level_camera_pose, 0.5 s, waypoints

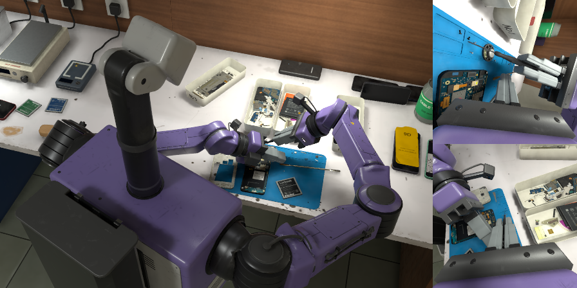R 178 1101 994, -65 71 28, 39 0 92, 7. L 180 1132 951, 88 47 7, 47 -88 -5, 0. Base. Camera 1165, 0 75 66, 100 0 0
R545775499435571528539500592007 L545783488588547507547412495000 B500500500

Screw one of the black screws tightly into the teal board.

R545776499435571528539500592000
